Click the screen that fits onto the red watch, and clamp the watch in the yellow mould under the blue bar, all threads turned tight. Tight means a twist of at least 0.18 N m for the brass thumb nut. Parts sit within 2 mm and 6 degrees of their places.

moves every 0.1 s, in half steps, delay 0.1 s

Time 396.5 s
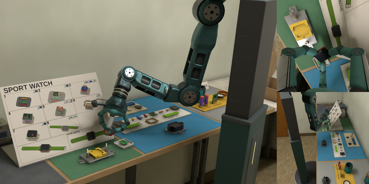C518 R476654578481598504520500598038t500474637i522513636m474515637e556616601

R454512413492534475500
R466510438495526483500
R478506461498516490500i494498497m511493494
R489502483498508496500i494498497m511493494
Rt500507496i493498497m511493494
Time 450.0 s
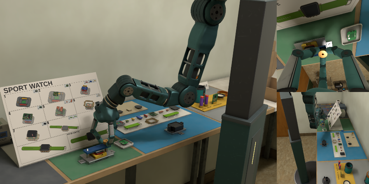C518 R476657567501600500597500475020t500481651i516509651m484509651e549614591

R500500500502618499500t500504499i495497498m506497498
R499500498503618501500t500500499i500500501m500500501
R498498501503566501500t500499500i501500500m499501500
R500500500502470499500t500499500i501501500m499501500
R500500500499404498500i500500499
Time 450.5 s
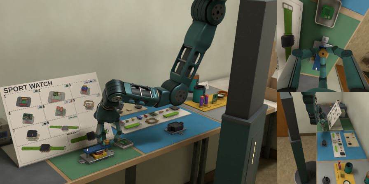C518 R476657567499600500545501411023t500480651i518510652m483510652e540610585

R503500501499384498500
R501500502500382500500i499499500
R501500502500382500500t500504499i494496498m506497498
R498500501498436501500t500508497i489494495m511494495
R498500501499532503500t500509496i488493494m512493494
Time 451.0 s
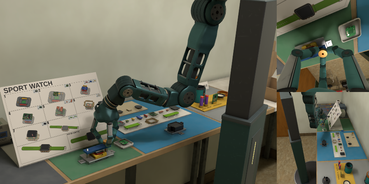C518 R476657567501600501600499492023t500479652i517510652m483510652e551615593

R500500500500596500500
R500500500502616499500
R500500500502620499500t500504499i495497498m506497498
R500498500501620502500t500500501i500500501m500500501
R498498501503566501500t500499500i501500500m499501500
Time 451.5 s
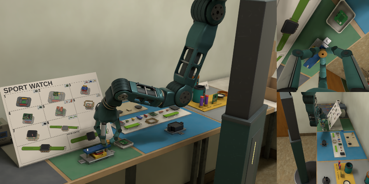C518 R476657567501600500569499428021t500481651i516509651m484509651e544612587

R500500500502470499500t500499499i501501499
R500500500499404498500i500500499m499500499
R501500502499384498500
R501500502500382500500t500499500
R501500502500382500500t500503499i495497498m506497498
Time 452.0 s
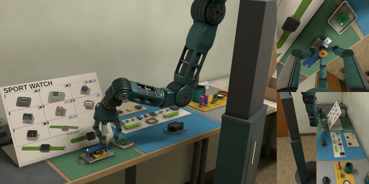C518 R476657567501600500587499450025t500479651i518511651m482510651e547613590

R498500501501436502500t500507498i490494496m511494496
R498500501501532502500t500509497i489493495m512493495
R500500500500596500500
R500500500500616500500m511494494
R500500500501618502500t500503499i495497498m505497498
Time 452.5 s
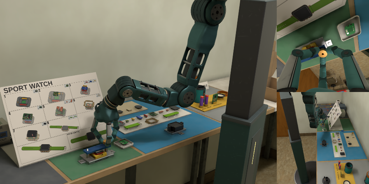C518 R476657567501600500594499465021t500481651i516509651m484509651e549614591

R500500500503620501500t500499500i499500500m499500500
R498500501502566499500i501500500
R498500501502470499500
R500500500499404498500
R503500501499384498500
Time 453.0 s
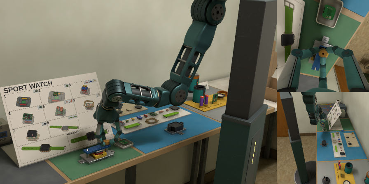C518 R475657567500600500557500418024t500480651i518511652m483510651e541611586

R501500502500382500500t500498501i501500501m499501501
R501500502498382501500t500502500i496497499m504498499
R498500501499408503500t500506498i490494496m510494496
R498498501499456503500t500509497i488493494m512493494
Rt500507497
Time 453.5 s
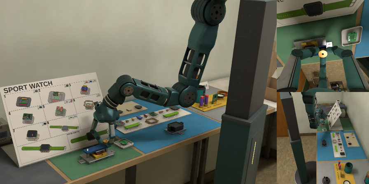C518 R476657567500600501600500507022t500481651i517510652m484509652e552615594

hold
Rt500504498i491495495m509495495
R500500500500528500500t500505498m510494495
R500500500500574500500t500506497i489494494m511494494
R500500500500606500500
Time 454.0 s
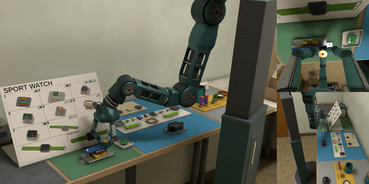C518 R476657567500600500600500503021t500481651i516509651m484509651e552615594

R500500500500618500500
R500500500500618500500t500503499i495497498m506497498
R500500500502618499500t500500501i500500501m500500501
R498498501502564499500t500499500i501500500m499501500
R500500500500468500500t500499500i501501500
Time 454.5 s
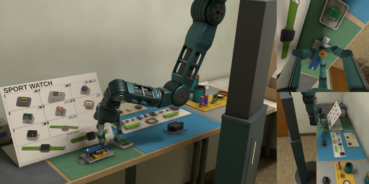C518 R476657567500600500551500414022t500480651i517510652m483510652e541611585

R500502500499404498500i500500499
R503500501500384500500
R501498502500382500500t500499500
R501500502498382501500t500504499i494497498m506497498
R498500501499436503500t500508497i489494495m511494495
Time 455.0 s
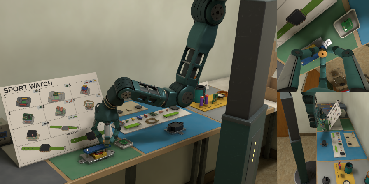C518 R476657567501600501595499470025t500479652i518510651m482510652e549614591

R498500501499532503500t500509496i488493494m512493494
R500500500500596500500i489494495m512493494
R499500498500616500500t500507497
R499500498500618500500t500504499i495497498m506496497
R497498499500618500500t500500501i500500499m499500500
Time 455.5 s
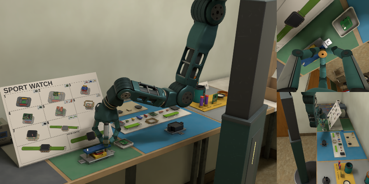C518 R476657567501600500583500445020t500481651i516509651m484509651e546613589

R498498501501564502500t500499500i501500500
R500500500500470500500m499501500
R502500499499404498500
R501500502500384500500
R501500502500382500500t500499501i501501501
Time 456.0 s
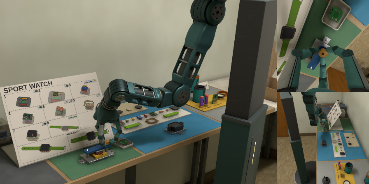C518 R476657567501600500573499432024t500479651i518510651m482510651e544612588

R500500500500382500500t500503499i496498498m505497498
R498500501501436502500t500507497i491495496m510494496
R498500501501532502500t500510496i488493494m512493494
R500500500500596500500t500507497
R500500500500616500500t500507497
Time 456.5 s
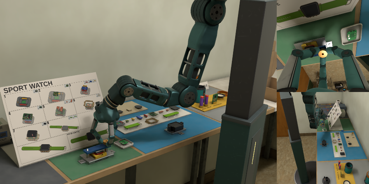C518 R476657567500600501599500485021t500481651i516509651m484509651e550615593

R500500500500618500500t500504499i495497498m505497498
R500498500500618500500t500501500i500500501m500500501
R498498501503566501500t500499500i501501500m499501500
R500500500502470499500
R500500500499404498500
